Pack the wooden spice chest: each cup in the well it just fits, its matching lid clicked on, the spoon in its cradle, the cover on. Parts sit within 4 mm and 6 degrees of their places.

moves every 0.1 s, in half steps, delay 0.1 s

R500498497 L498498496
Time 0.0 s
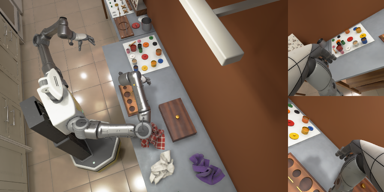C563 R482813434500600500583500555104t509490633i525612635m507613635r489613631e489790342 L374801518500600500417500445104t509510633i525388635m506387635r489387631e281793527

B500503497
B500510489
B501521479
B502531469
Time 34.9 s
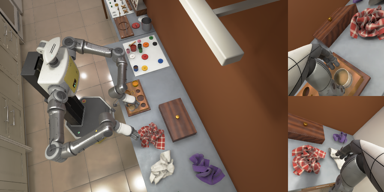C563 R463813344500600500597500474104t509490633i525612635m507613635r489613631e365781308 L462860415499600500400499505052t513484634i526416635m507415636r489457570e436808504

L502452581500494500500r500500501
L505478602500492500500e504494585
L505494610500492500500e499504594
L505498610501492501500e493504594
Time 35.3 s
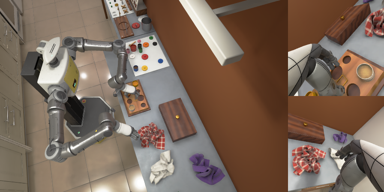C563 R463813344500600500597500474104t509490633i525612635m507613635r489613631e365781308 L463852433500600499400500501052t513484634i526416635m507416636r489457571e438803519

L504500609501492501500e488504594
L504500609501492501500e482502594
L504500609501492501500
L504500609501492501500
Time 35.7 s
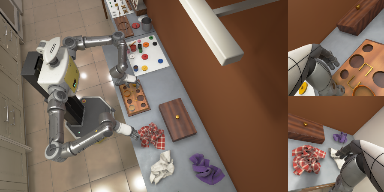C563 R463813344500600500597500474104t509490633i525612635m507613635r489613631e365781308 L464852457500600500400500495052t513484634i526416635m507416636r489457571e435803541

L505500610501490501500
L505500610501490501500
L504498609500492500500
L504498609500492500500e449496586
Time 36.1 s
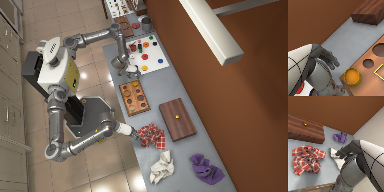C563 R463813344500600500597500474104t509490633i525612635m507613635r489613631e365781308 L465852480500600500401500488052t513484634i526416635m507416636r489457571e427801562

L504498609500492500500e443496586
L505500607500492500500
L505506602500492500500
L503512592501492501500
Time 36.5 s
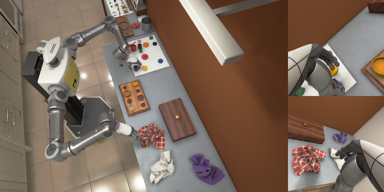C563 R463813344500600500597500474104t509490633i525612635m507613635r489613631e365782308 L467852504501600499402500482052t513484634i526416635m507416636r489457571e414799581

L503524562
L500534530
L499524510
hold
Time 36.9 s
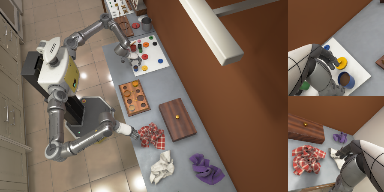C563 R463813344500600500597500474104t509490633i525612635m507613635r489613631e365782308 L467858515499600500402500480052t513484634i526416635m507416636r489457571e406799589

hold
hold
L497512500
L497528500499500499500
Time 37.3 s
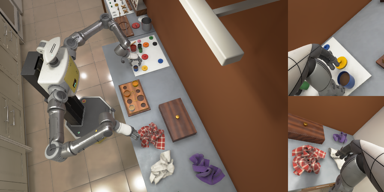C563 R463813344500600500597500474104t509490633i525612635m507613635r489613631e365782308 L467858515500600500402500480052t513484634i526416635m507416636r489457571e406800590

L497536500
L497534500
L497526500
L497518500
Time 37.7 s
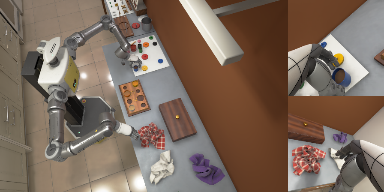C563 R463813344500600500597500474104t509490633i525612635m507613635r489613631e365782308 L467866515500600500402500480052t513484634i526416635m507416636r489457571e406803589

L499510501
L499502501
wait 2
L499498501500498500500t501496500i500504500m500504500
Lt501494500i500505500m500506500
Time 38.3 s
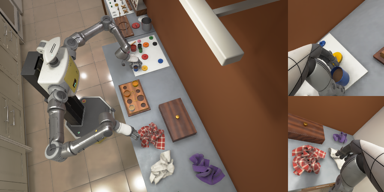C563 R463813344500600500597500474104t509490633i525612635m507613635r489613631e365782308 L467868515500600500402500480052t513484634i526416635m507416636r489457571e406805589

Li500505500
Lt501495500i500505500m500506500
Lt501495500i500505500m500506500
Lt500500499i500505500m500501500
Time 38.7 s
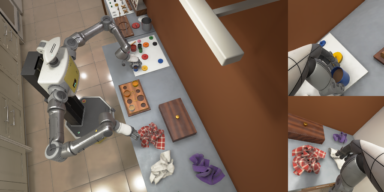C563 R463813344500600500597500474104t509490633i525612635m507613635r489613631e365782308 L467868515500600500402500479041t514478634i526421635m507421636r489457571e406805589

Li500506500m500500499
Lt501493498i499502499m500504498r500500499
Lt501485498i499504499m500507498r500500497
L496494502t501487499i499502499m500506499
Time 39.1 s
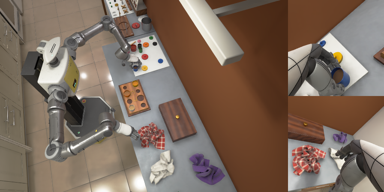C563 R463813344500600500597500474104t509490633i525612635m507613635r489613631e365782308 L467868515500600500402500479039t514479634i526425636m507423635r489457571e406805589

L496474502t501488498i499504499r500500497
L497452497500502500500t501488498i499505499m499507498r500500497
L496434480t501488498m499508498r500500497
L491428457497504500500t501488498r500500497
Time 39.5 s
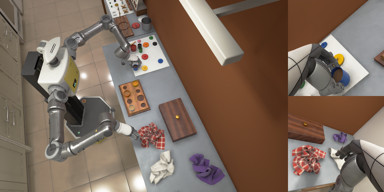C563 R463813344500600500597500474104t509490633i525612635m507613635r489613631e365782308 L467863514500600500402500479037t514477634i525424635m507423636r489457568e406802589

L487448428497506500500t501488498i500506499r500499497
L486474409496510499500t501486497m500508497r500499497
L484492399494510500500t501485497i499507498m500509497r500499497
L482496397494510500500t501483497
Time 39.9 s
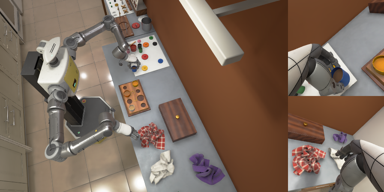C563 R463813344500600500597500474104t509490633i525612635m507613635r489613631e365782308 L465852500501600497401500484037t514477634i526424635m506423636r489456564e414799581

L482498397494510500500t501483496m500509497r500499498
L482498397493510499500t501483497e546524417
L482498400493510499500t501483496r500498499e540524417
L482498400494510500500t501483496
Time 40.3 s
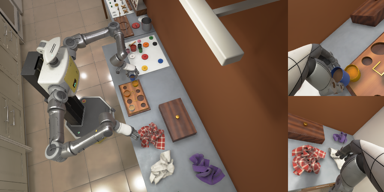C563 R463813344500600500597500474104t509490633i525612635m507613635r489613631e365781308 L462852476500600493400500491037t514477634i525424635m507424635r489455561e425803565

L482498397496510499500t501483496
L482498397494510497500t500483497
L482498400493508499500t500484497
L483500403493508499500t500484497e517518416
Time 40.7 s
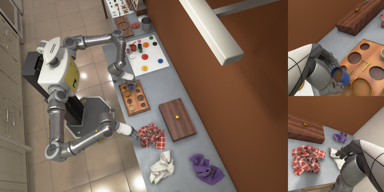C563 R463813344500600500597500474104t509490633i525612635m507613635r489613631e365781308 L459852453500600490400500499037t514477634i525424635m507424635r489454561e433805546

L483512414493508499500t500483496
L485526430494508497500t500483496
L492536458t500483496
L496538483497502500500t500483496
